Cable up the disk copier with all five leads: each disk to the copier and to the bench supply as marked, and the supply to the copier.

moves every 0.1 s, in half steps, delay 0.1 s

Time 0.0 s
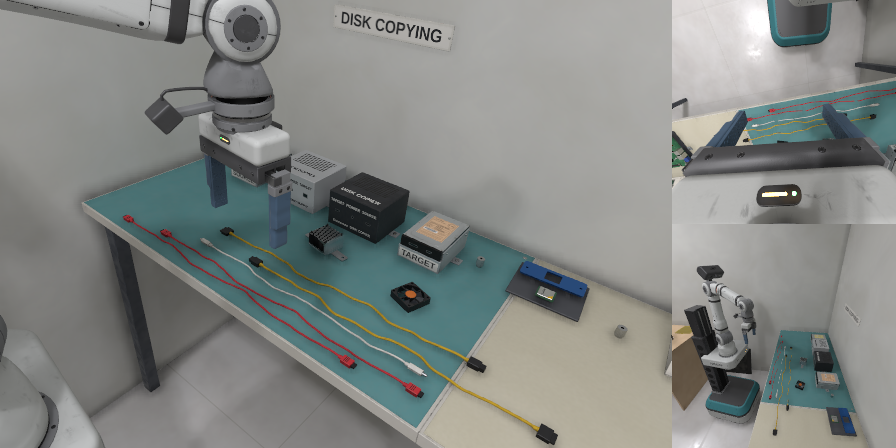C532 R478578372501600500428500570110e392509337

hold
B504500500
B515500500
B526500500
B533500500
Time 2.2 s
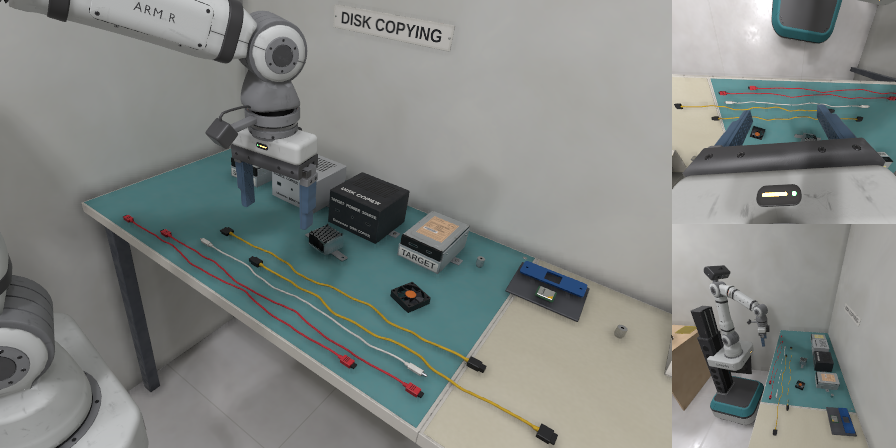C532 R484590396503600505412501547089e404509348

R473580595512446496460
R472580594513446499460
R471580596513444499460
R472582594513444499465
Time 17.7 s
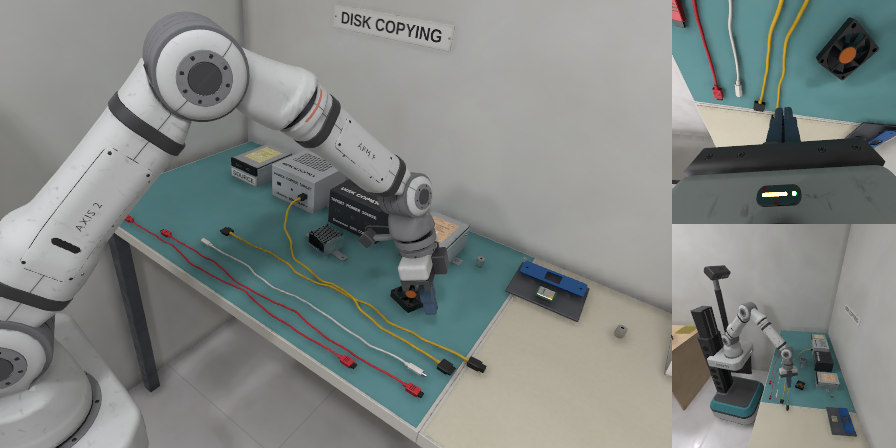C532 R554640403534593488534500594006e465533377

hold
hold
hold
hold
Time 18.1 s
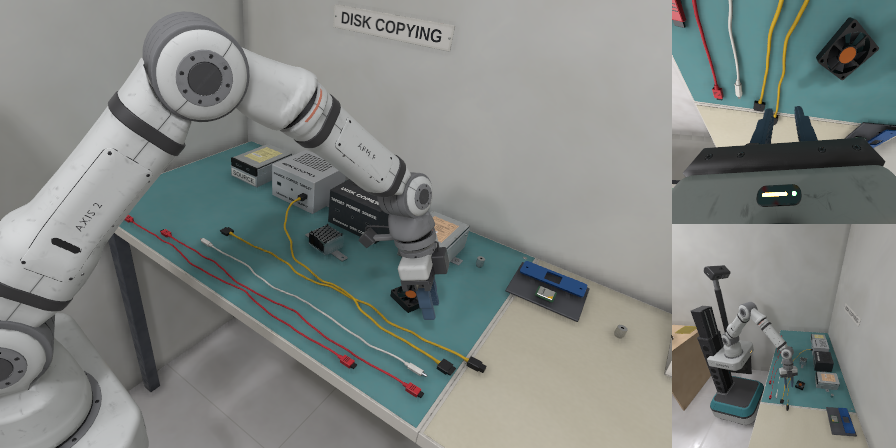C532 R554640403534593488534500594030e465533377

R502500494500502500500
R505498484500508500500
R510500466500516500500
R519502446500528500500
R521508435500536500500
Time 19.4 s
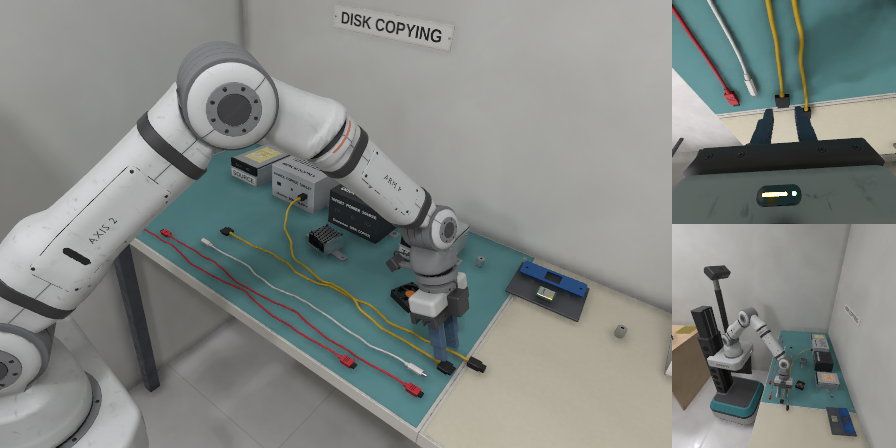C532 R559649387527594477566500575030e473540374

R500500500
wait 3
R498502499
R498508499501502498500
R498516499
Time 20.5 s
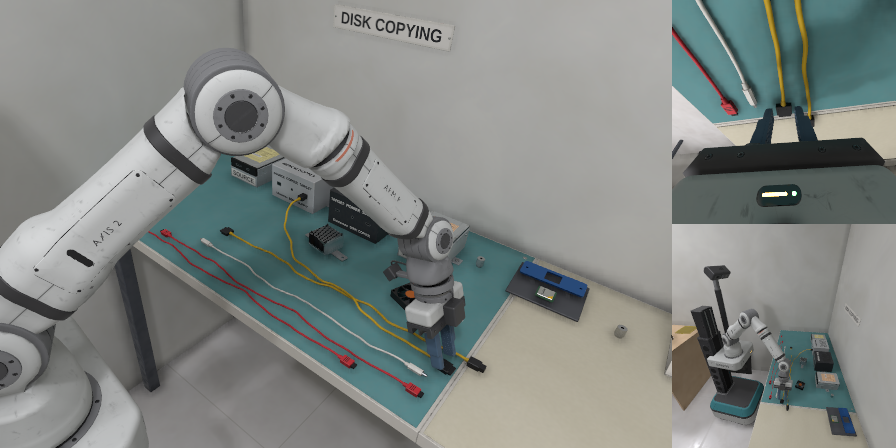C532 R559654387527593477567499575030e475541375

R500512500500500500470
R500504500
hold
hold
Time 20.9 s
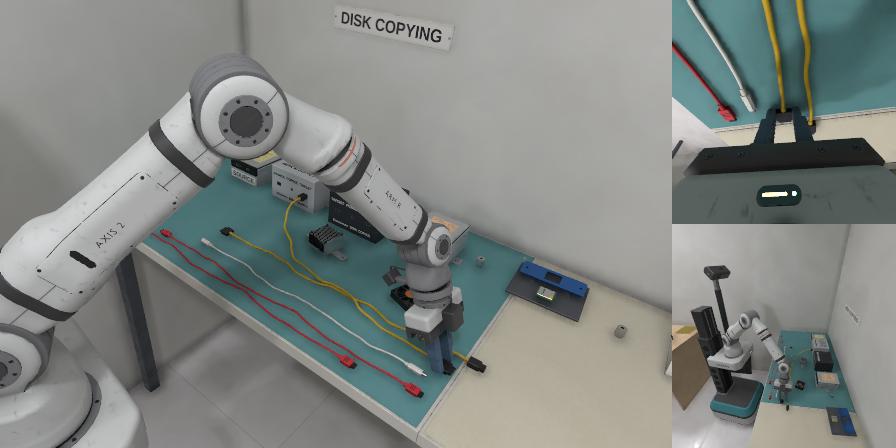C532 R559657387527593477567499574023e476543375

R500498500
R498490503
R494474506
R488450511500494500500
R485432519500486500500
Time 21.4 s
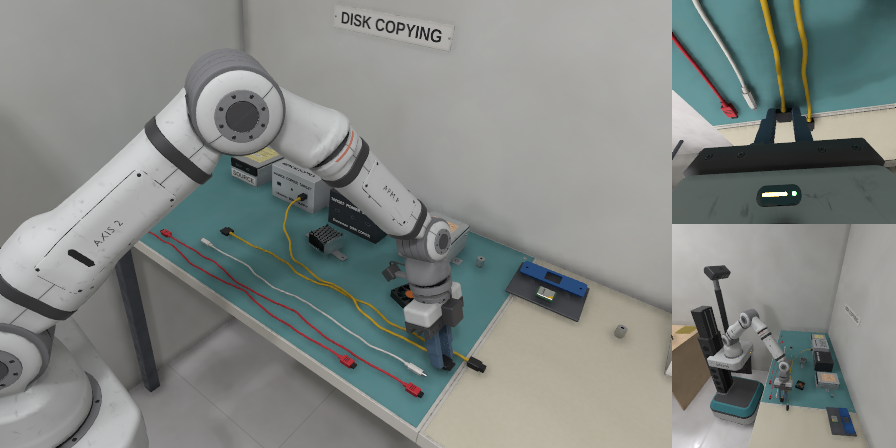C532 R558653388527593477567499575023e475542375

R481432536500474500500
R480444552499464502500
R482468574499452502500
R485486588500444500500
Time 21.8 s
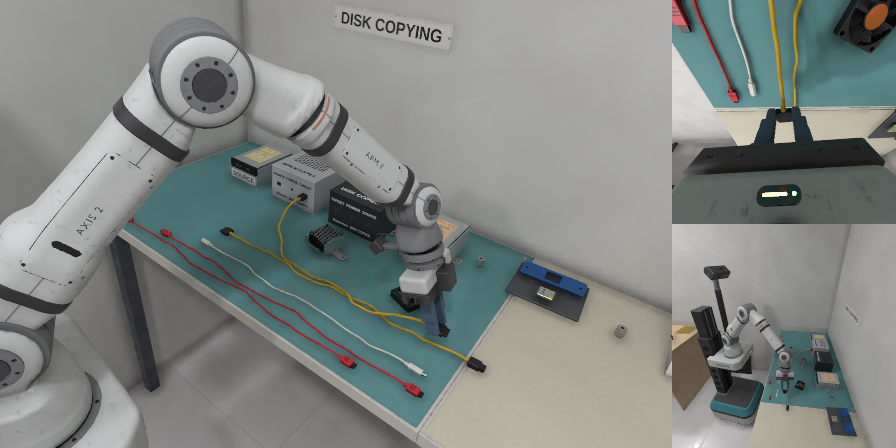C532 R554641396531593483550500587023e467534375

R486496598500440500500
R485498603502440501500
R484500604502440501500
R485500603501440498500
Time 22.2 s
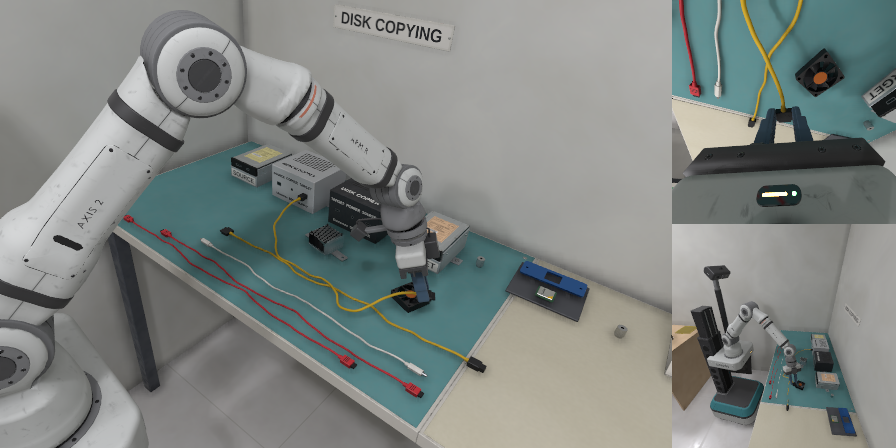C532 R551640417535594497510500600023e464533380

R485500603501440498500
R485500603500442500500
R486500601502440501500
R486500594502440501500
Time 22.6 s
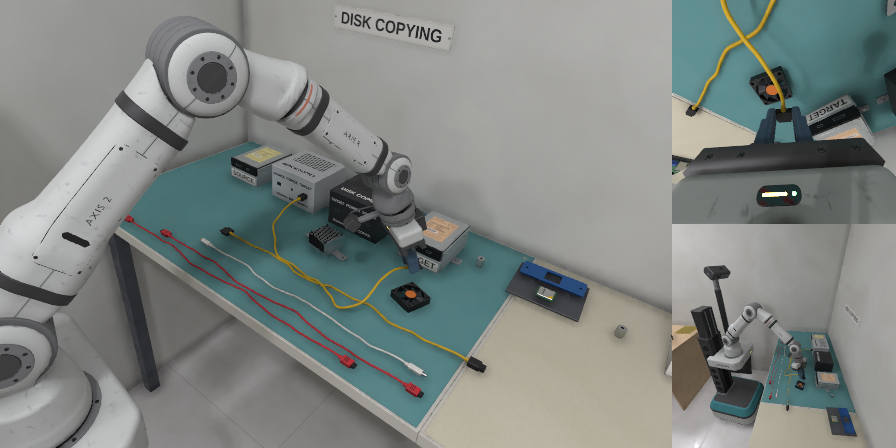C532 R548640438534593511468500595023e463536387

R488504576500440500500
R492512559500442500500
R499522538503450499500
R506526520503460499500
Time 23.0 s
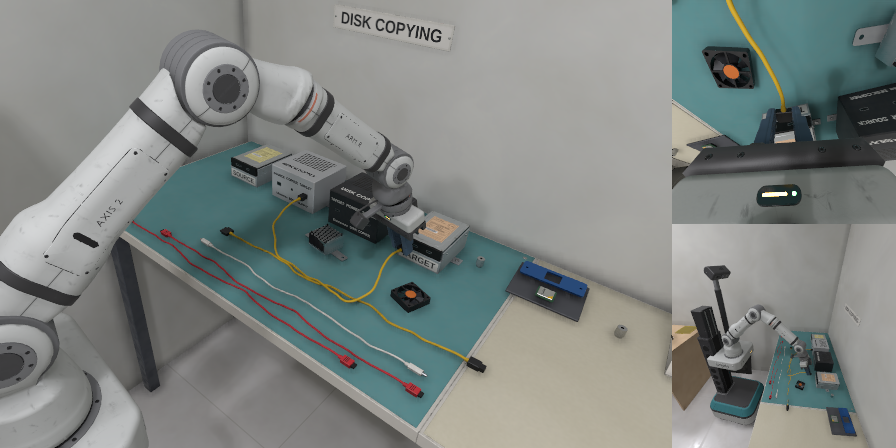C532 R546642453526593524433500574023e465540391

R508522513500474500500
R508514513500486500500
R505508511500494500500
R504502505
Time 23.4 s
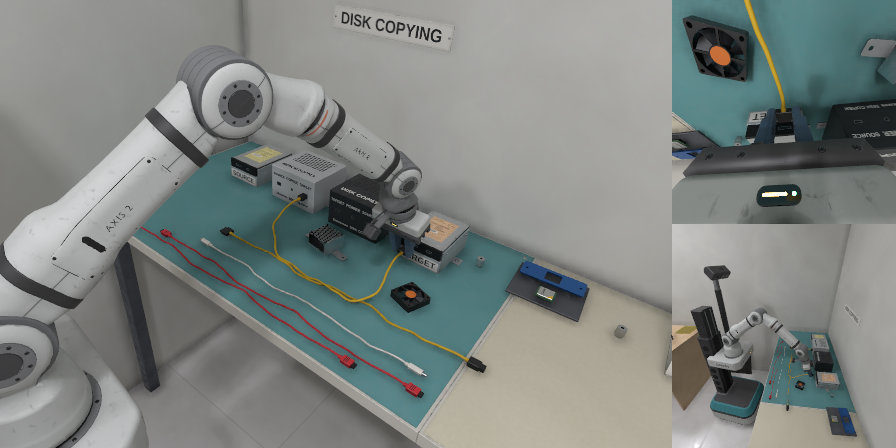C532 R548646456522593529422500562023e469545393

hold
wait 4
R502500501
R503500502
R507500504
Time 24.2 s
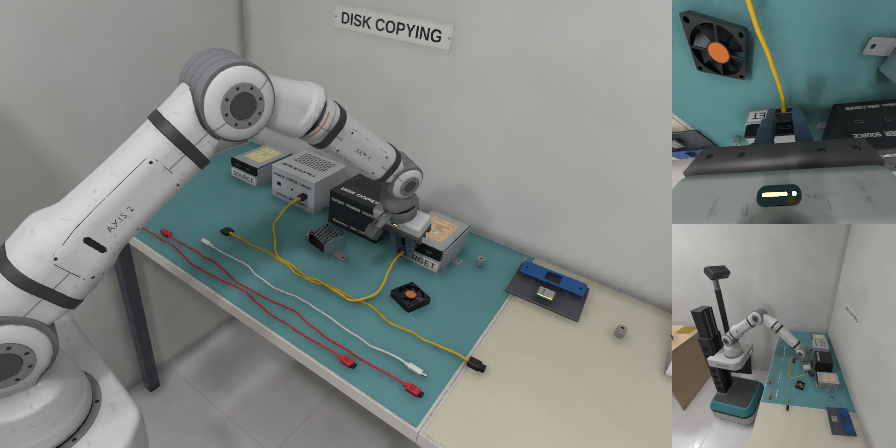C532 R548646456522593529421500562023e469545393

R510500507500498500500
R512500510
R511500512
R512498515
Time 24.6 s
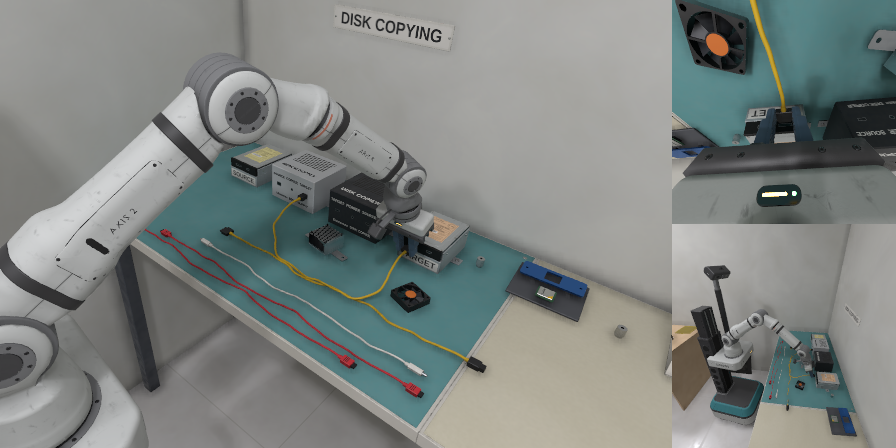C532 R550646458522593529421500561023e471547394

R511498517
R512500518
R515500522
R520500525
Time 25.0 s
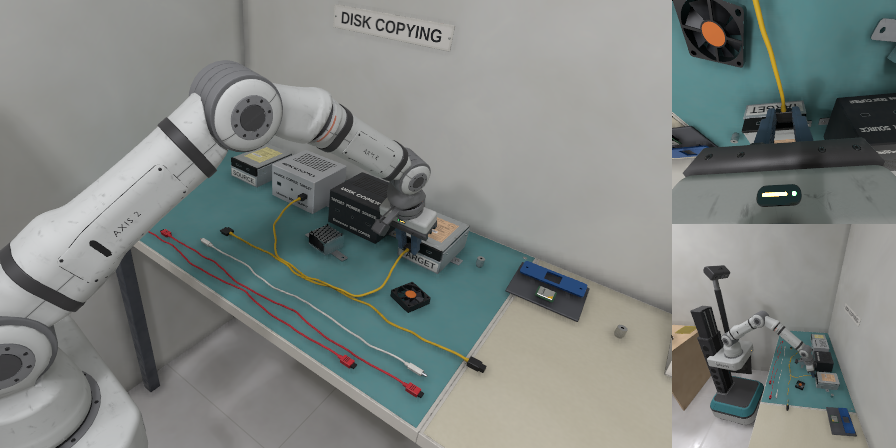C532 R552646459521594527421500561023e472550396

R520500525
R518500524
hold
R516500520
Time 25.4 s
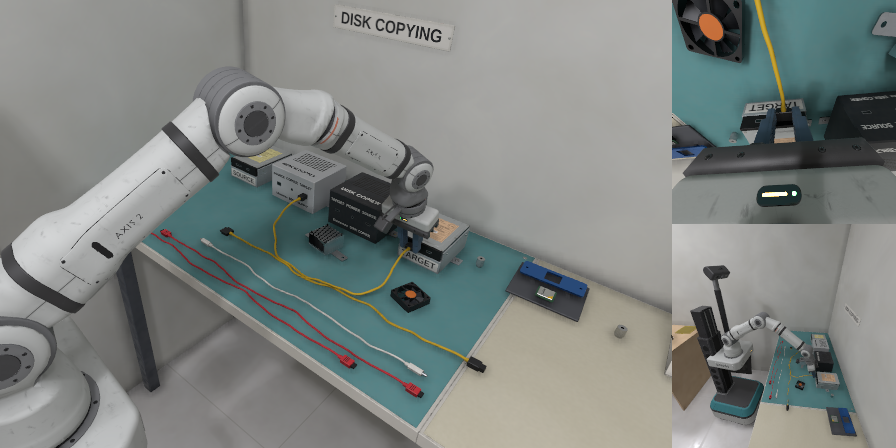C532 R552646460520594527421499561023e473552397

R513500516
R508500510
R502500504
R500500500
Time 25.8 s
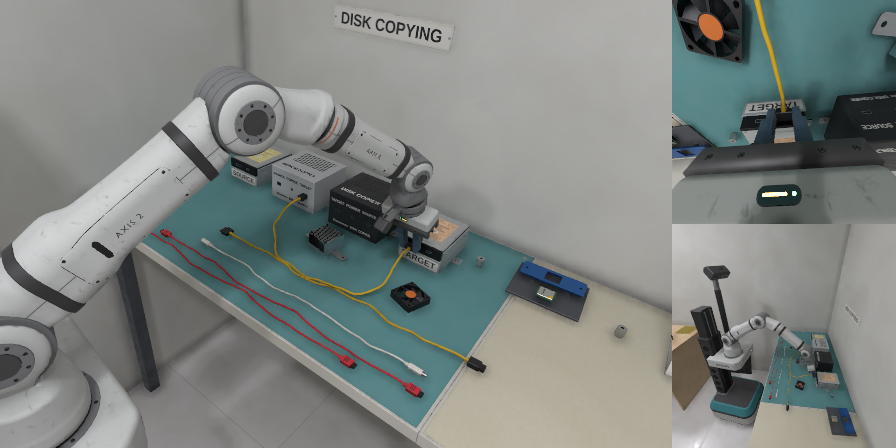C532 R552646460520594527421499561023e473551396

R498500499
R498500499501500498500
hold
hold
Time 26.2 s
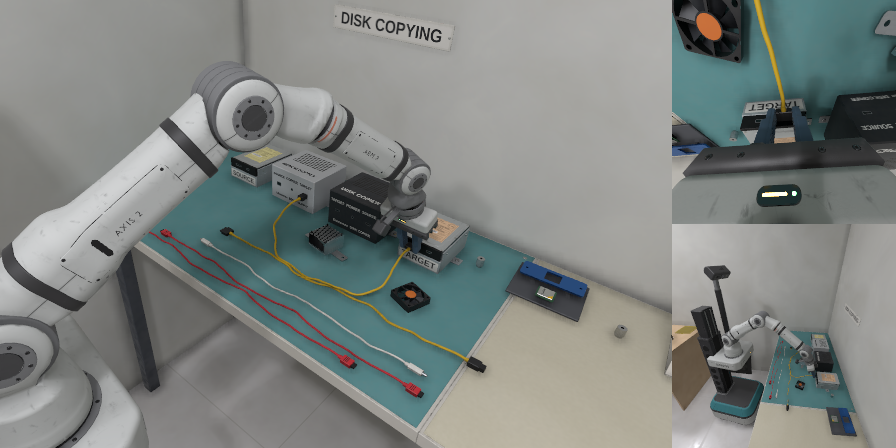C532 R552646460522593529421500561023e472550396

R499500497500500500510
R499500497500500500507
hold
R498498499
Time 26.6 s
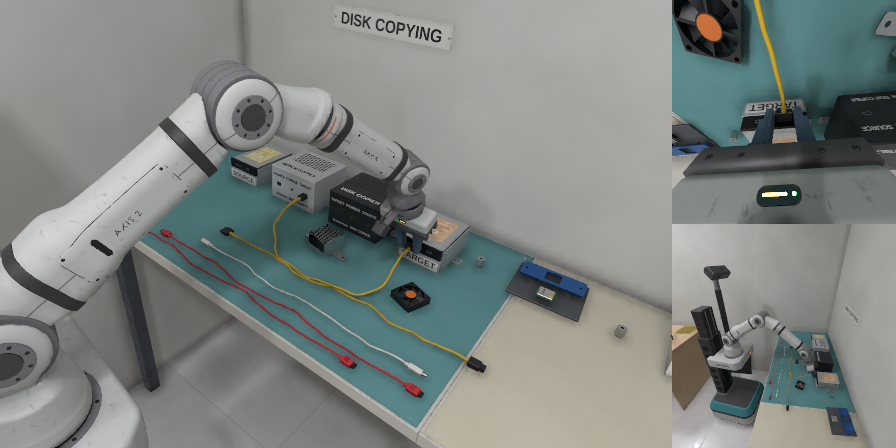C532 R552646460522593529421500561031e472550396

R498496499
R496490495
R493482488500502500500
R488470475500510500500
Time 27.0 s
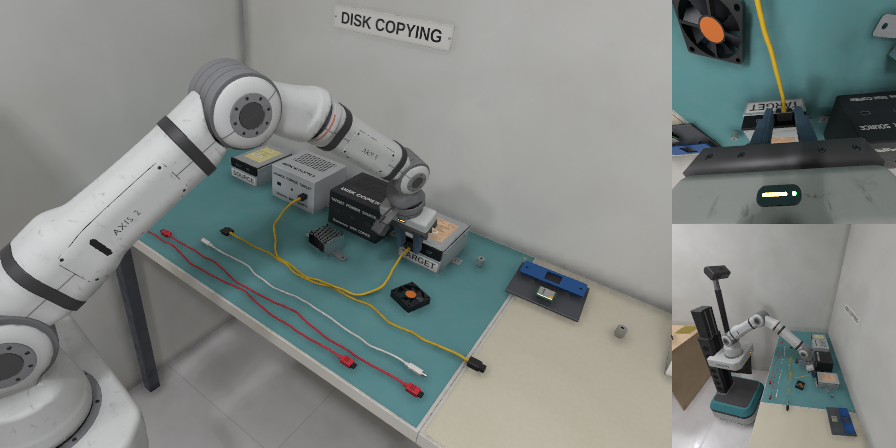C532 R552645460522593529421500561030e471549395

R487462458499520502500
R499466440500534500500
R516480422500546500493
R530492403499556502500
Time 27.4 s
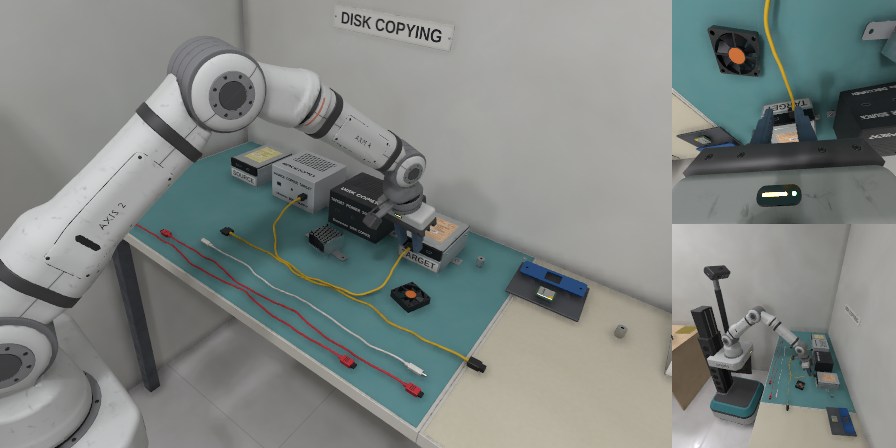C532 R551638450527593525433500574030e467542391

R540498388499560502500
R544500378500562500500
R545500377498562499500
R544498378498562499500
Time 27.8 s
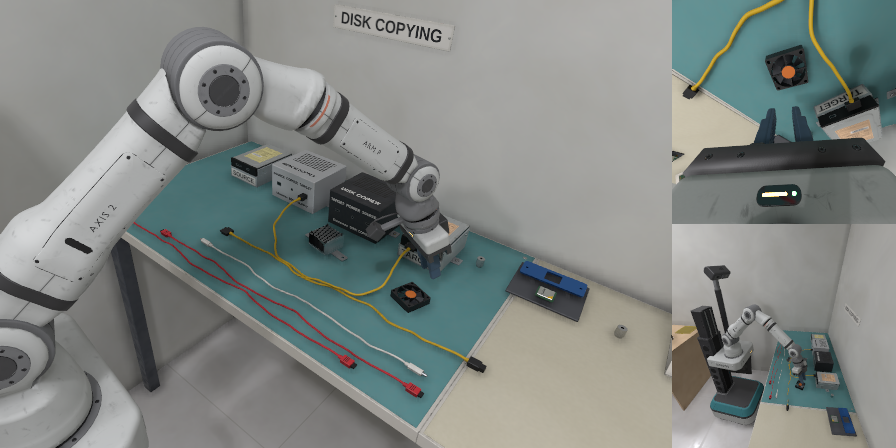C532 R559638427534593512469499595023e468538383

R543500380499562502500
R543502380500562500500
R541506386500562500500
R534516405500560500500
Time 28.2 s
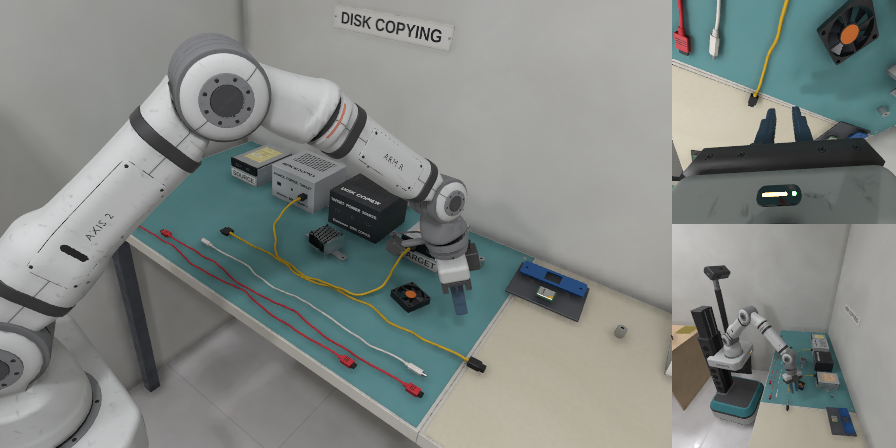C532 R568638402536593496513499599023e471538376

R526528428499560502500
R516542458497552501500
R508546481498542499500
R502538497499528497500
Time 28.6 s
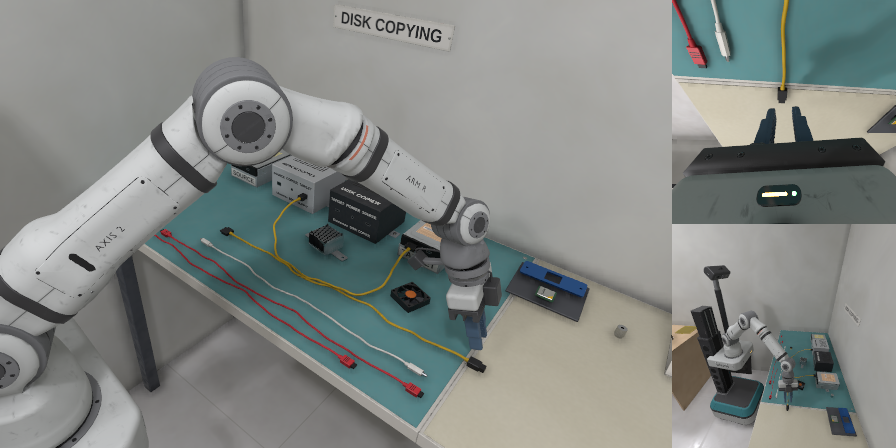C532 R572645389531594483550500587023e477543373

R500524500500516500500
R499510502500506500500
hold
hold
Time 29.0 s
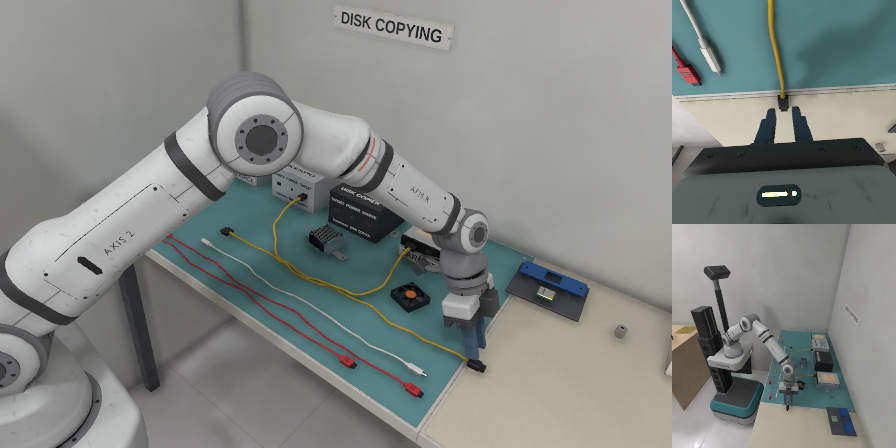C532 R572650389529594480559499581023e480547375

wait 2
R500502500
R499508497
R499516497500502500500
R498522499
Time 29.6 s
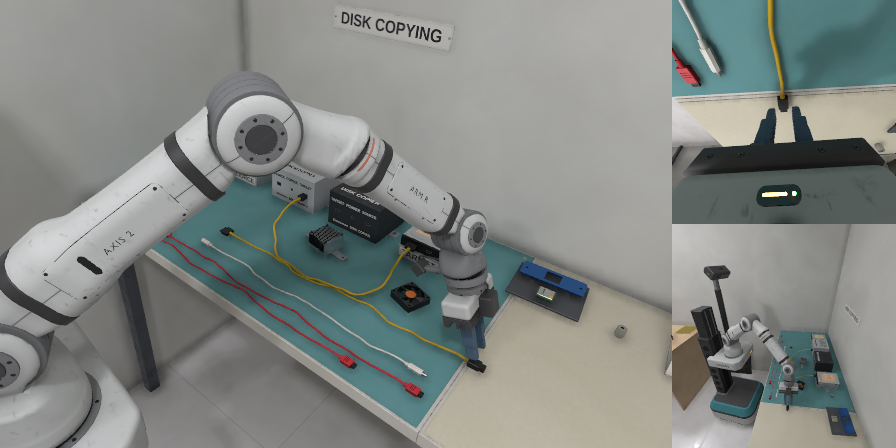C532 R572650389529593480558499581023e480547375

R500526500
R500526500
R500520500
R500510500500500500477
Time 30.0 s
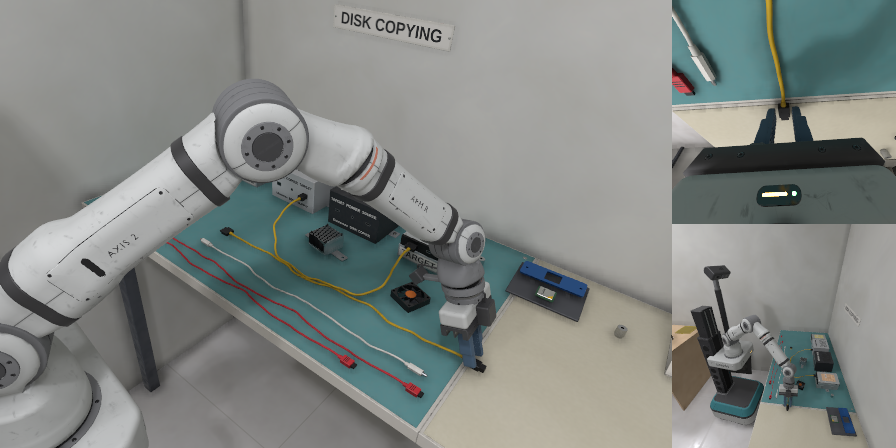C532 R573655389529593479559499581023e482550375

R500504500
hold
hold
R498498499
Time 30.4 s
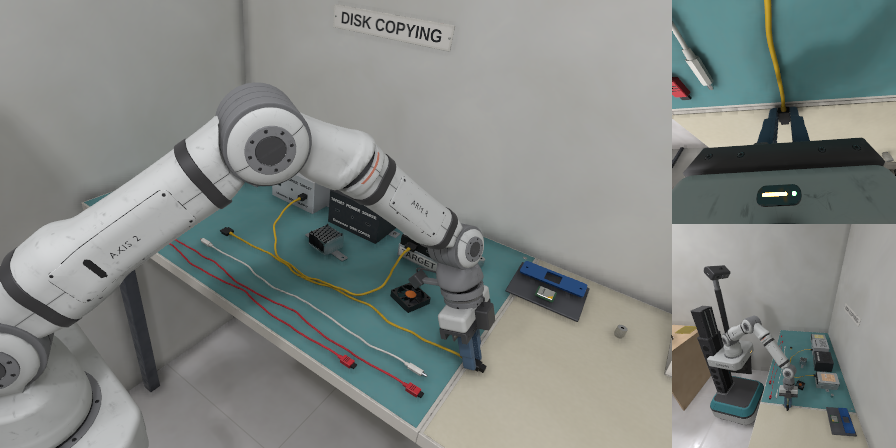C532 R573657389529593479559499581016e483551375

R497488501
R495470504
R490442508500498500500
R485418512500496500500
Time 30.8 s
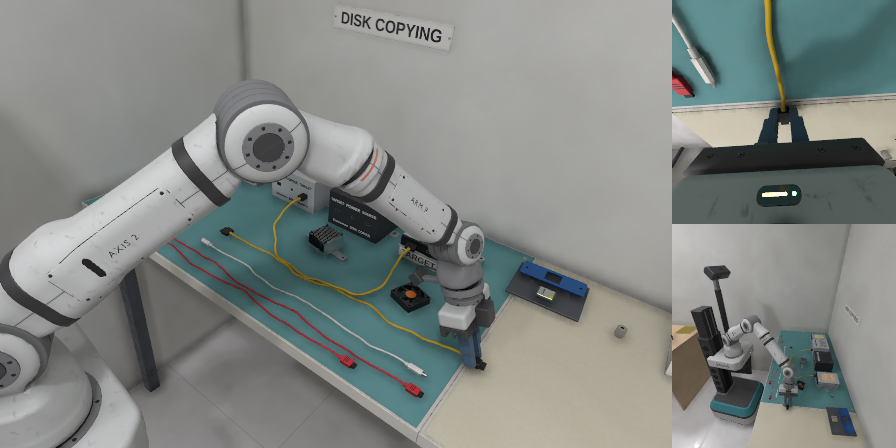C532 R572654389529593479559499581016e481549375

R472406525500488500500
R458408542500482500500
R440428566500474500500
R428454584500468500500
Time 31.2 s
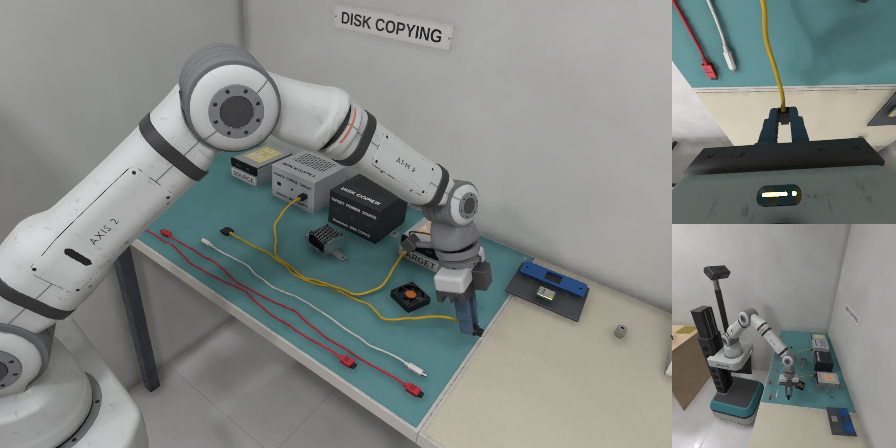C532 R567637394531593482553499585016e472539375

R416480598499464502500
R412492605501462503500
R411500607502462501500
R409500605502464501500
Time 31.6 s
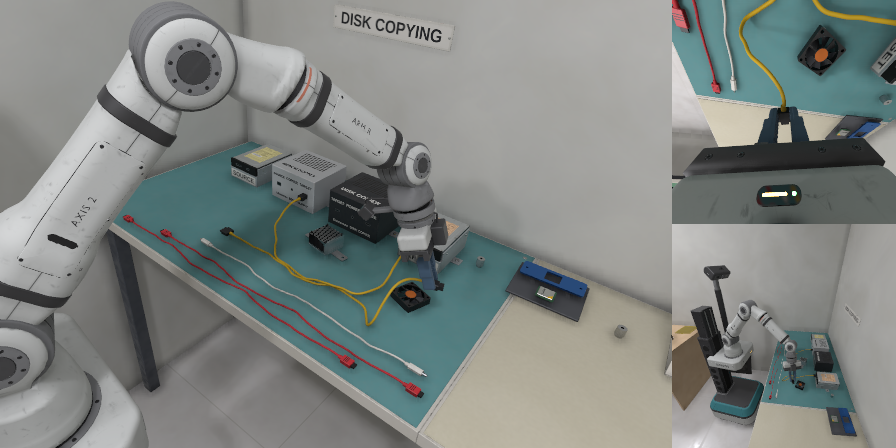C532 R550630413534593489531500595016e460530380

R409500605500464500500
R409500605500462500500
R411500607500462500500
R411500607502464501500
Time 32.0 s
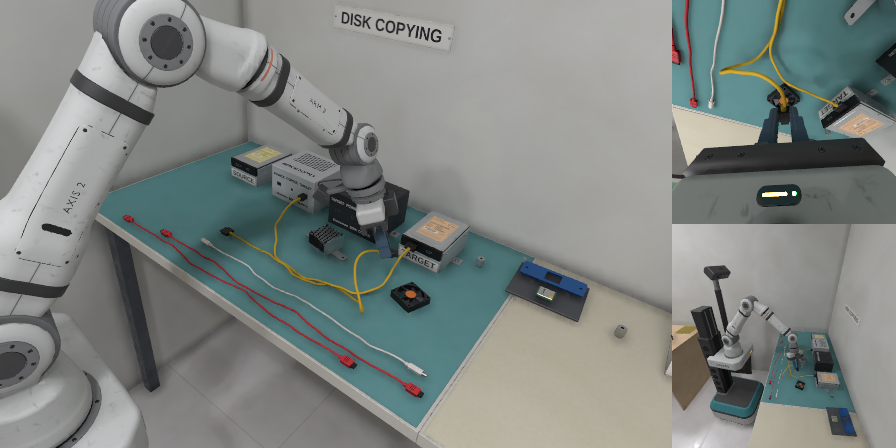C532 R532630435536593498505500600016e450527386

R411500607502464501500
R409500605502462501500
R408500607500462500500
R410500608500464500500
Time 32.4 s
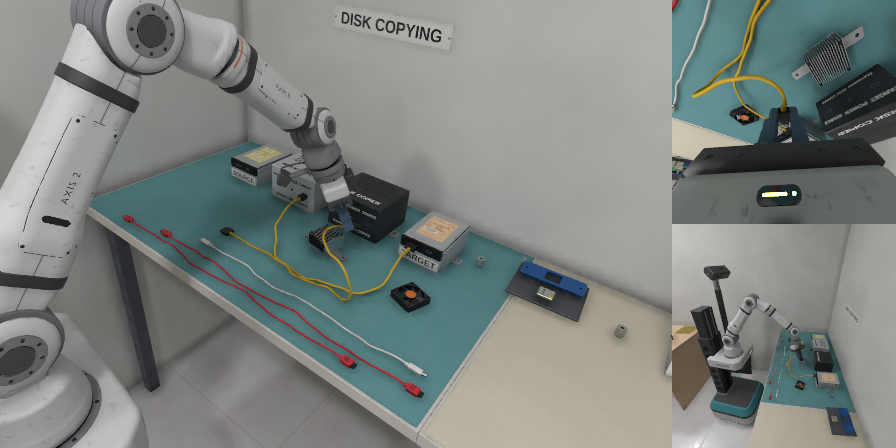C532 R514630457535593508478500598016e442526392

R411500607501464503500
R411500607502462501500
R411500607502462501500
R411500607500462500500
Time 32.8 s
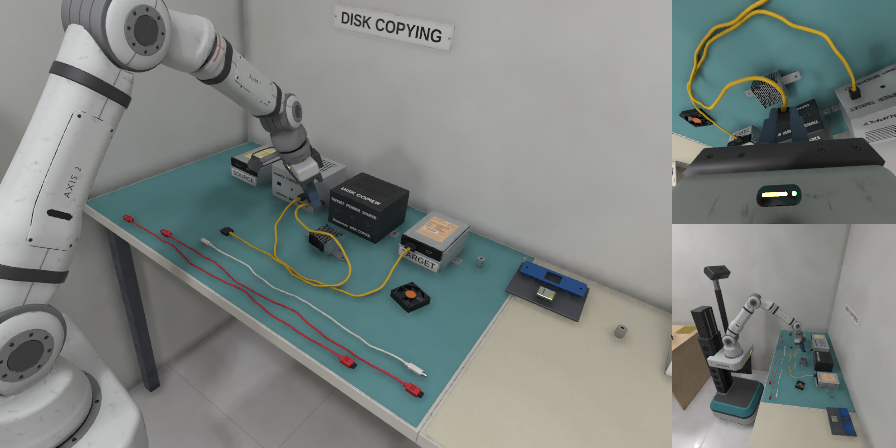C532 R495631479532593517454500589016e436528401

R411500607500464500500
R410502604502464501500
R415508600502466501500
R423516591502472501500
